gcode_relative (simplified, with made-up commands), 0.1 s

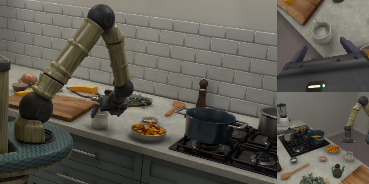R 458 192 985, 9 70 -71, 99 -14 -1, 110. Camera -531 -1431 1595, 56 79 -25, 83 -56 9

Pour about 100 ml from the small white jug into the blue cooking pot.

G91 G1 X1.3 Y11.1 Z-12.1
